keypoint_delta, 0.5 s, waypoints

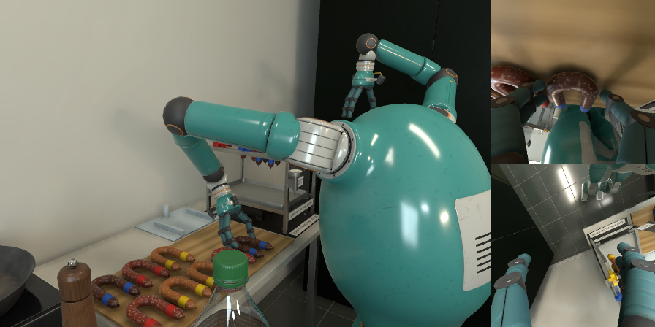R 417 102 1244, 0 100 0, -83 0 -55, 126, tips 0 -75 146, 12 74 147, -12 74 147. L -3 472 966, 42 81 -40, 60 9 80, 82, tips 0 50 145, 12 -49 147, -12 -49 147. Base. Camera 504, 0 23 97, 100 -1 0

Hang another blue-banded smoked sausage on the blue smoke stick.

R500500500i500500500m500500500 L500503500496499495504501505t500496500i500505500m500505500
